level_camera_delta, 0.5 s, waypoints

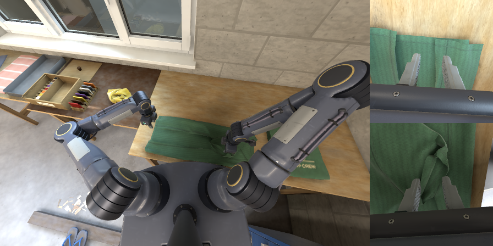R 234 733 247, 2 100 3, -19 3 -98, 33. L -200 720 394, 0 100 0, 18 0 98, 33. Base. Head -2 61. Camera 1583, 0 88 48, 100 0 0

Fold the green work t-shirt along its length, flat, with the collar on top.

R517499493500500500500 L500500500 B500500500 E500500
